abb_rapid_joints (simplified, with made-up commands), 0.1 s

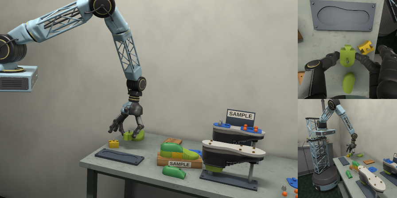R joints 20 57 26 105 132 -38 77, 660 -25 93, -12 -9 -99, -79 61 4, 40, tips 0 -33 175, 30 98 175, 0 30 178, -30 98 175. Torso joints 679. Camera 316 -1562 629, 27 94 -21, 96 -26 7
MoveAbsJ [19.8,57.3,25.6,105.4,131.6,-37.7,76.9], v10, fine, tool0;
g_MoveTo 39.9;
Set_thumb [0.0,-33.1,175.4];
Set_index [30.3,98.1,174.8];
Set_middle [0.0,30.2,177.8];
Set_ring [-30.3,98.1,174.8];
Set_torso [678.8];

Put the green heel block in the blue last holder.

MoveAbsJ [20.9,55.8,25.8,109.6,125.1,-35.9,68.6], v200, fine, tool0;
g_MoveTo 25.2;
Set_thumb [0.0,-24.6,173.5];
Set_index [30.3,94.6,176.7];
Set_middle [0.0,17.2,174.6];
Set_ring [-30.3,94.6,176.7];
